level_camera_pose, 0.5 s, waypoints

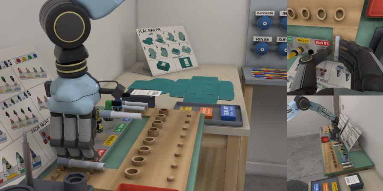R -131 311 684, 5 98 20, -22 21 -95, 23, tips 0 -24 176, 30 21 178, 0 22 178, -30 22 179. Camera 375, 0 28 96, 100 0 0
R467578421505598520478521405023t500500500i500500500m500500500r500500500

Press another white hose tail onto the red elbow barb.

R468581421505598521478521405023
